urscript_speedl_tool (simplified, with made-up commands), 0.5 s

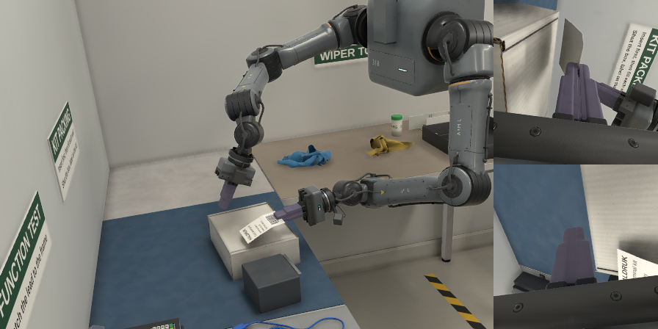R -126 628 1319, -43 89 -13, 85 45 27, 0. L 25 662 1278, -94 10 -32, -10 -99 -4, 0. Base. Camera 797, -4 37 93, 100 10 0

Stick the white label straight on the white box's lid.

right: speedl(in_tool([0.000, 0.001, 0.000, 0.00, 0.00, 0.00]), a=5)
right: rq_move(255)
left: speedl(in_tool([-0.154, -0.020, 0.015, 0.19, -0.03, 0.01]), a=5)
left: rq_move(255)
set_base([0.000, 0.000, 0.000])
